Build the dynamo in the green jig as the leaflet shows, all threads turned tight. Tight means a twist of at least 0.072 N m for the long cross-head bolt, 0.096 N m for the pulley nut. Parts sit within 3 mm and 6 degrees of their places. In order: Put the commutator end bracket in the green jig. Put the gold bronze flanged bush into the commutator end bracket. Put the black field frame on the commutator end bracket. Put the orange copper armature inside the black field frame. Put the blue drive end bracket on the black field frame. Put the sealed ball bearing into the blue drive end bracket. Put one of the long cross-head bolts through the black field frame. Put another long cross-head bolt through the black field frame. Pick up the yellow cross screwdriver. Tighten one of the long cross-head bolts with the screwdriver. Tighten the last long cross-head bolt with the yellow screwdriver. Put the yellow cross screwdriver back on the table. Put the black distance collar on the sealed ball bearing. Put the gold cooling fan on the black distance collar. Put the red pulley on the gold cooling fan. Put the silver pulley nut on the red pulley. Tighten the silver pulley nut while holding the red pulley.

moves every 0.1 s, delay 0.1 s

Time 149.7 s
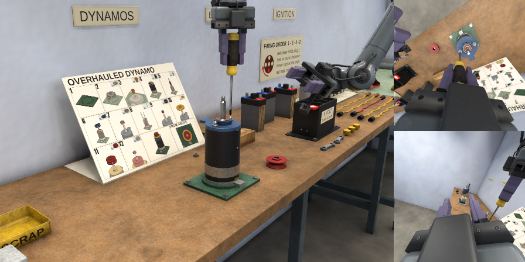C517 R558536470440485421436450558044e642478513 L519529482500600501409501460030e579469428

L500500501500448501500e501501500
L501500500500468500500
L500499500500489500500
hold
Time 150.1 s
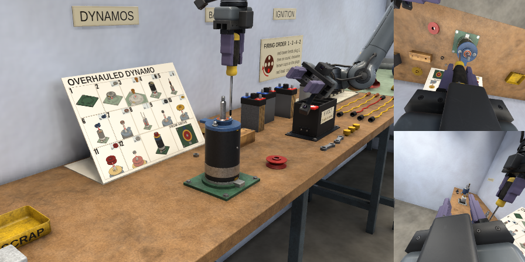C517 R558536470440485421436450558044e642478513 L519529482499600501439501421030e579469428

hold
L500502500
L500503500
L500504500
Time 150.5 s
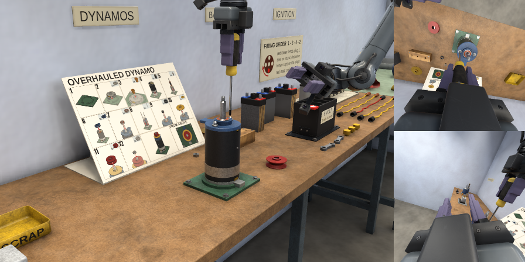C517 R558536470440485421436450558044e642478513 L519529482499600501439500421030e579469428

L500505500500504500500
L500504500500524500500
L500503500501545500500
L500503499501554500500
